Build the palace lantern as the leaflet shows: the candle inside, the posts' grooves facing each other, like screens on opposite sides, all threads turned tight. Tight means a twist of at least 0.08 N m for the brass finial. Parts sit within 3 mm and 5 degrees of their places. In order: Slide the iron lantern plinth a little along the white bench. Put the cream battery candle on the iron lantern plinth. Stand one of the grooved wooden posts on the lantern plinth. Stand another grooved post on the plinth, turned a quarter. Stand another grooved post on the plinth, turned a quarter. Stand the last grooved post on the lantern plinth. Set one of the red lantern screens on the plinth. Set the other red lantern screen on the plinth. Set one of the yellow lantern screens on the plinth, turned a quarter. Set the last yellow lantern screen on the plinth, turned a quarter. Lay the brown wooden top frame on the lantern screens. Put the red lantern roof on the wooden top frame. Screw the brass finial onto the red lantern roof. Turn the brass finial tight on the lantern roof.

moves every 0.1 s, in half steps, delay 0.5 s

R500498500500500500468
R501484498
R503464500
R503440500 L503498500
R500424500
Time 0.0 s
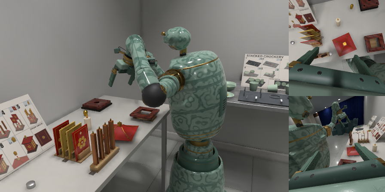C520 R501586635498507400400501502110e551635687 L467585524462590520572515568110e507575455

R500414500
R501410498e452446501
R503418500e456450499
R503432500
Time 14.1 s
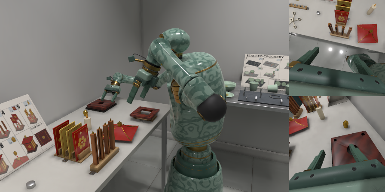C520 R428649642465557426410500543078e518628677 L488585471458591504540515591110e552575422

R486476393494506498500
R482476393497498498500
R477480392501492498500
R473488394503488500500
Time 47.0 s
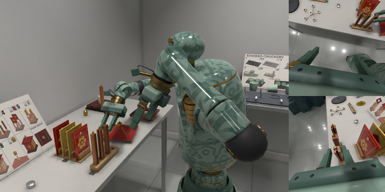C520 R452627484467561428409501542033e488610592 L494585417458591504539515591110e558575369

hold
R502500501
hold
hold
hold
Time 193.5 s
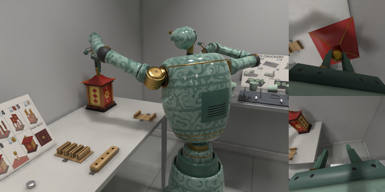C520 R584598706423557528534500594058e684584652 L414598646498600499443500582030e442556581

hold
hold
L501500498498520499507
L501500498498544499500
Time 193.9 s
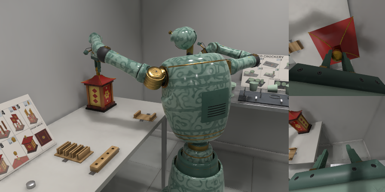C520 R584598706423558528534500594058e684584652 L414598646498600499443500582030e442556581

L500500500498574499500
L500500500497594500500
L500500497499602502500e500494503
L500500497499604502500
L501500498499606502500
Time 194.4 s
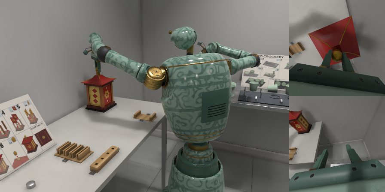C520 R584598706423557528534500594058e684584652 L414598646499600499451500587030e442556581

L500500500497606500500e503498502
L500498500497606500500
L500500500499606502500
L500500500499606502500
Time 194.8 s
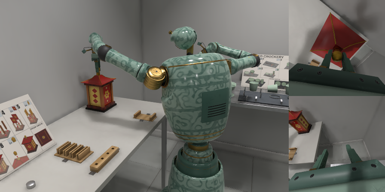C520 R584598706423557528534500594058e684584652 L414598646498600499515502599030e443554581

L500498500499606502500e500500500
L500498500499606502500
L500500500500606500500
L501498498500606500500
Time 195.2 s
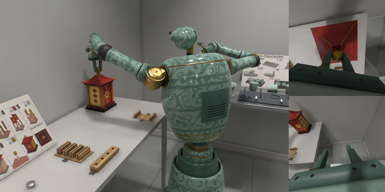C520 R584598706423558528534500594058e684584652 L414598646498600498579502561030e443553581

L501498498499606502500
L500498500499604502500e498502499
L500498500499604502500
L501498498500606500500
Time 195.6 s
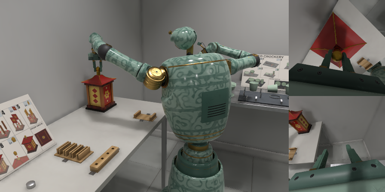C520 R584598706423558528534500594058e684584652 L414598646498600499599502490030e443553581

L503498500500606500500
L502498501499606502500
L501498498499598502500e500500500
L501498498500564500500
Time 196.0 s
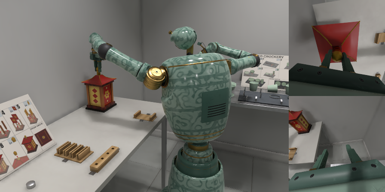C520 R584598706423557528534500594058e684584652 L414598647498600500565501424030e444552581

hold
hold
L501498498
L501498498500498500510
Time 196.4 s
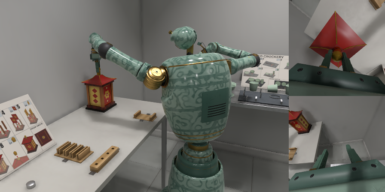C520 R584598706423558528534500594058e684584652 L414598647498600500495500400030e444551581

L500498497500480500500
L501498498498456499500
L501500498498426499500
L500500500501404498500
L500498500501392498500e497508498
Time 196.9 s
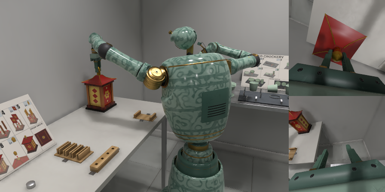C520 R584598706423558528534500594058e684584652 L414598647498600500476500403030e444551580

L501498498501390498500
L500500497501390498500
L500498497501392498500
L501498498501392498500e497506498
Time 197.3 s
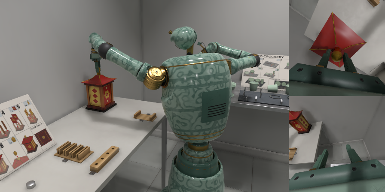C520 R584598706423557528534500594058e685584652 L414598647499600499506500400040e444551581

L502498501501392498500
L500500500501390498500
L500498500501390498500e497506498
L501498498501392498500
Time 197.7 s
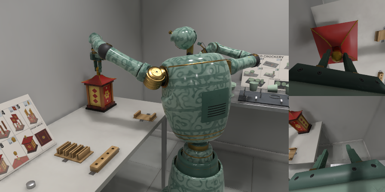C520 R584598706423558528534500594058e685584652 L414598647499600500574501433040e444552581

L500500497501392498500
L500500497501390498500
L500500500501390498500e497508498
L500498500501392498500
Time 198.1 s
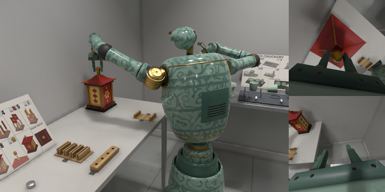C520 R584598706423558528534500594058e684584652 L414598647499600500600501505040e443553581

L500500500501392498500
L501498498501390498500e496508499
L501498498501390498500
L500500497502392497500
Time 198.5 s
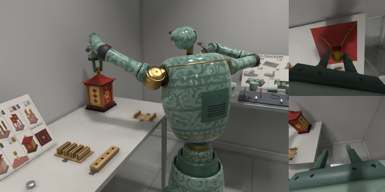C520 R584598706423558528534500594058e684584652 L414598647499600501567500574040e442553580

L501500498501392496500
L501498498500390497500e499508502
L500498500500390497500
L498500499501392498500
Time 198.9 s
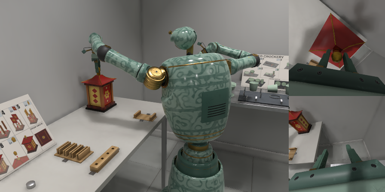C520 R584598706423557528534500594058e684584652 L414598647498600501494499600040e442555580

L501500498501392498500
L501498498501392498500e496510502
L501498498501390498500
L498500499502390497500
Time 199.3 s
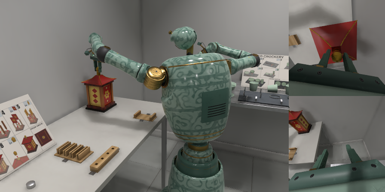C520 R584598706423557528534500594058e684584652 L414598647498600501425498567040e441556580

L501500498501398498500
L501498498501436498500
L501498498500476500500
hold
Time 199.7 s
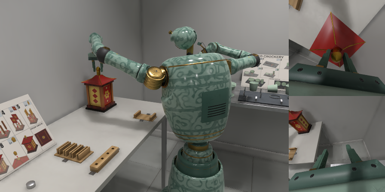C520 R584598706423557528534500594058e684584652 L414598647498600500400498495040e441557580

L500500500500500500500
hold
L501498498500500500487
L501498498
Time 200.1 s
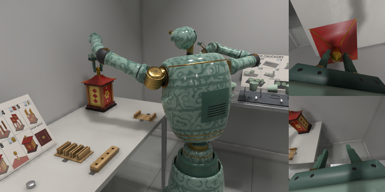C520 R584598706423558528534500594058e684584652 L414598647498600500425498434040e440558580

hold
hold
L500498500500504500496
L501498498500522500500e497508500
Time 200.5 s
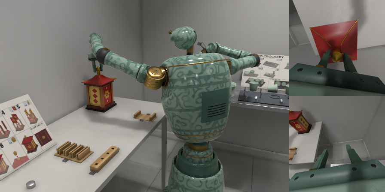C520 R584598706423558528534500594058e684584652 L414598647498600500426498432039e441558580

L501498498500546500500
L500498497499576502500
L500498500499598502500
L501498498499608502500
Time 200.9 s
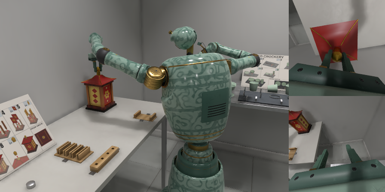C520 R584598706423558528534500594058e685584652 L414598647498600500426498433030e441558580

L501498498498610503500
L501498498498612503500e503492502
L500498500498612503500
L498498499498610503500
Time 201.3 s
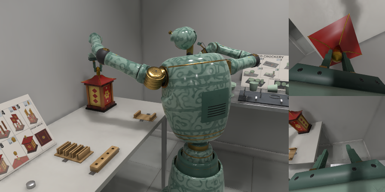C520 R584598706423558528534500594058e684584652 L414598647498600500406498467030e440559580

L500498497498610503500e502496497
L501498498499612502500
L500498500499612502500
L500498500500610503500
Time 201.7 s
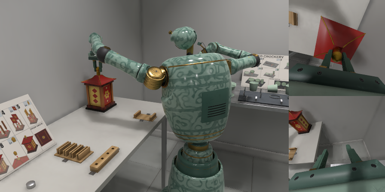C520 R584598706423557528534500594058e684584652 L414598647498600500411499545030e441556581

L501498498499610502500e501498496
L500498497499612502500
L498498499499612502500
L500498500499610502500
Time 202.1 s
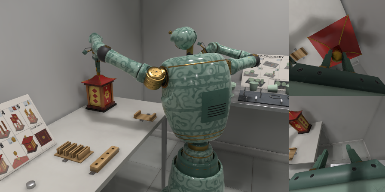C520 R584598706423558528534500594058e684584652 L414598646498600499470500595030e442555581

L501498498498610503500e500496503
L501498498498612503500
L501498498498612503500
L500498500499610502500e502498501
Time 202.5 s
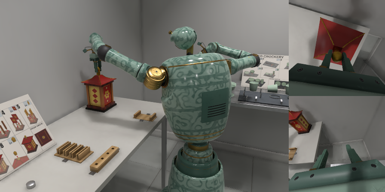C520 R584598706423558528534500594058e684584652 L414598647498600500547501588030e442554580

L500498500498610503500
L498498499498612503500
L501498498499612502500
L501498498499610502500e500498500
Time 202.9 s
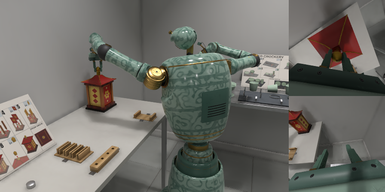C520 R584598706423557528534500594058e685584652 L414598647498600500596502527030e443553580

L500498500499610502500
L498498499499612502500
L501498498499612502500e500500500
L501498498499610502500
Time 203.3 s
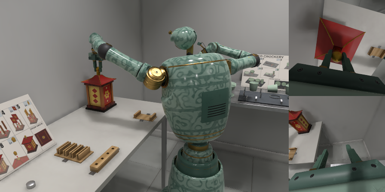C520 R584598706423558528534500594058e684584652 L414598647498600500587502450030e443552580

L501498498499604502500
L500498500499568502500
hold
hold
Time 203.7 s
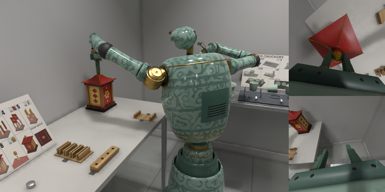C520 R584598706423557528534500594058e684584652 L414598647498600500525501403030e444551581

hold
L501496498502478501510
L501496498502452501500
L501498498501422498500e496508499
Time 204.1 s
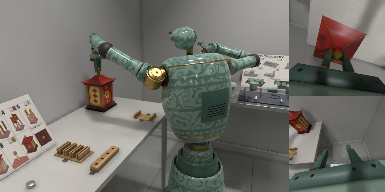C520 R584598706423558528534500594058e684584652 L414598647498600500466499406030e444551581

L501500498501402498500
L498500499501392498500
L500500497501390498500
L501498498501388498500e497506500
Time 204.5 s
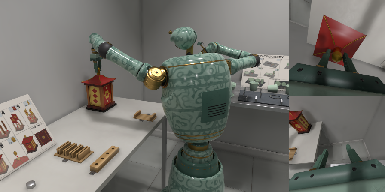C520 R584598706423558528534500594058e684584652 L414598647498600501476500403040e444550580

L501500498501388498500
L501500498503390500500
L501500498503390500500
L500498500501390498500e500506500
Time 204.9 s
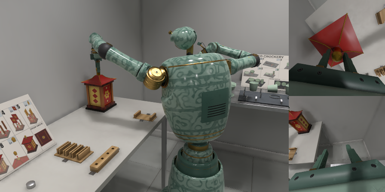C520 R584598706423558528534500594058e684584652 L414598647498600500544501410040e444551580

L500498500501388498500
L500498500501388498500
L501498498503390500500e495506496
L501498498503390500500
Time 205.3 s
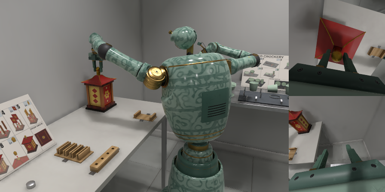C520 R584598706423558528534500594058e685584652 L414598646497600500595502469040e443552580

L500500497501388498500
L500500500501388498500e498506503
L501500498501390498500
L501498498501390498500
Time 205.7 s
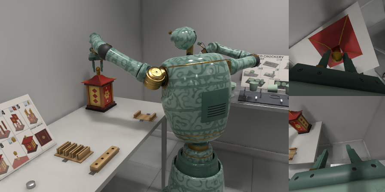C520 R584598706423558528534500594058e684584652 L414598647498600499588502547040e443552581

L500498497501388498500e497508498
L501498498501388498500
L501500498501390498500
L500498500501390498500
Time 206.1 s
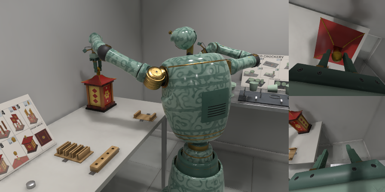C520 R584598706423558528534500594058e684584652 L414598647498600500528501596040e443554581

L500498500501390498500e496512502
L500500500501388498500
L501500498501388498500
L501498498501390498500
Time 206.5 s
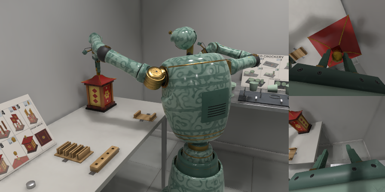C520 R584598706423558528534500594058e684584652 L414598646498600500450499587040e442555580

L501498498501390498500e496512499
L500500500501390498500
L498500499501396498500
L501500498501432498500
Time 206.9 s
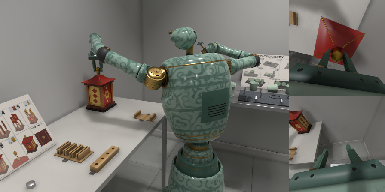C520 R584598706423558528534500594058e684584652 L414598647498600500403499525040e441557581

hold
hold
hold
L500498500500500500488
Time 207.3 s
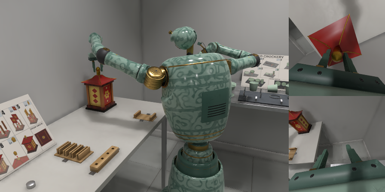C520 R584598706423557528534500594058e685584652 L414598647498600500414498449040e441558581

hold
hold
L500498497502500501496
L500498497502512501500
L501498498500534500500
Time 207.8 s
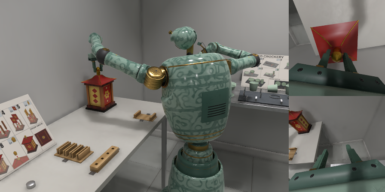C520 R584598706423558528534500594058e684584652 L414598647499600500426499432040e440559581

L501498498499562502500
L500498500499588502500
L501498498499604502500e502496501
L501498498499610504500
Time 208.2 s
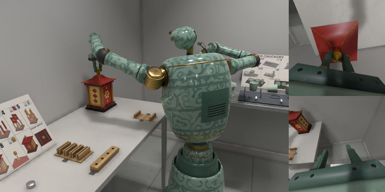C520 R584598706423558528534500594058e684584652 L414598647498600500427499432030e440559581

L501498498499612504500
L500498500499612502500
L500498500499610502500e503496502
L500498500500610503500
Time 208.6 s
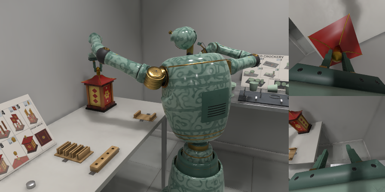C520 R584598706423558528534500594058e684584652 L414598647499600501406499467030e441557580

L500498497500610503500
L500498500500612503500
L500498500500612503500e501498498
L500498500500610503500
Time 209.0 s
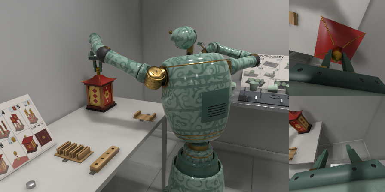C520 R584598706423557528534500594058e685584652 L414598647499600500411499545030e442556580

L500498497502610501500
L501498498502612501500
L501498498500612503500e500498497
L500498500499610502500
